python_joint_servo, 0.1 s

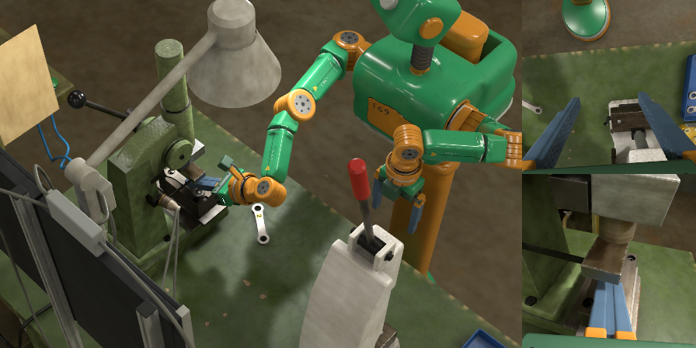R joints 94 -4 -127 36 65 -100 -64, 509 -258 1031, 19 -88 -44, -98 -22 0, 0. L joints 146 38 -120 94 132 -96 47, 335 166 1133, 0 0 -100, 0 100 0, 80. Torso joints 823. Camera 1261 683 2582, -44 -43 -79, -69 73 -1
right.servo_j([1.640, -0.065, -2.223, 0.631, 1.143, -1.737, -1.126])
right.gripper.move(0.000)
left.servo_j([2.542, 0.658, -2.098, 1.647, 2.299, -1.672, 0.824])
left.gripper.move(0.080)
torso.move(0.823)

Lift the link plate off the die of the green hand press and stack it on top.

right.servo_j([1.651, -0.065, -2.225, 0.654, 1.138, -1.754, -1.114])
